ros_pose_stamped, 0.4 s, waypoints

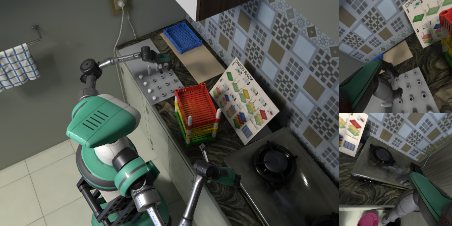R 341 -428 1143, 1 1 -100, 86 -51 0, 96, tips 15 -12 123, 21 106 124, 4 106 125, -13 107 122, -28 104 102. L 548 289 1069, 1 0 -100, -100 -4 -1, 32, tips 15 -23 124, 23 -70 125, 6 -70 125, -10 -40 66, -22 -39 60. Base. Camera -124 -688 2438, 32 44 -84, 80 -60 -1
right_pose: {position: {x: 0.3408, y: -0.4283, z: 1.1427}, orientation: {x: -0.869, y: -0.496, z: -0.004, w: 0.002}}
right_gripper: {position: 0.0960}
right_thumb: {thumb_x: 0.0149, thumb_y: -0.0120, thumb_z: 0.1231}
right_index: {index_x: 0.0211, index_y: 0.1057, index_z: 0.1242}
right_middle: {middle_x: 0.0040, middle_y: 0.1063, middle_z: 0.1253}
right_ring: {ring_x: -0.0125, ring_y: 0.1067, ring_z: 0.1216}
right_little: {little_x: -0.0281, little_y: 0.1044, little_z: 0.1022}
left_pose: {position: {x: 0.5478, y: 0.2892, z: 1.0687}, orientation: {x: -0.720, y: 0.694, z: -0.006, w: 0.003}}
left_gripper: {position: 0.0316}
left_thumb: {thumb_x: 0.0146, thumb_y: -0.0234, thumb_z: 0.1238}
left_index: {index_x: 0.0235, index_y: -0.0697, index_z: 0.1250}
left_middle: {middle_x: 0.0063, middle_y: -0.0703, middle_z: 0.1252}
left_ring: {ring_x: -0.0097, ring_y: -0.0399, ring_z: 0.0657}
left_little: {little_x: -0.0215, little_y: -0.0390, little_z: 0.0596}
base: {forward: 0.0000, left: 0.0000, turn_left: 0.000}

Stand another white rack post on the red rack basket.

right_pose: {position: {x: 0.3408, y: -0.4284, z: 1.1427}, orientation: {x: -0.869, y: -0.496, z: -0.004, w: 0.002}}
left_pose: {position: {x: 0.5974, y: 0.4339, z: 1.0011}, orientation: {x: -0.787, y: 0.617, z: 0.000, w: 0.003}}
left_thumb: {thumb_x: 0.0147, thumb_y: -0.0238, thumb_z: 0.1239}
left_index: {index_x: 0.0235, index_y: -0.0698, index_z: 0.1250}
left_middle: {middle_x: 0.0063, middle_y: -0.0703, middle_z: 0.1251}
left_ring: {ring_x: -0.0097, ring_y: -0.0398, ring_z: 0.0656}
left_little: {little_x: -0.0212, little_y: -0.0391, little_z: 0.0592}
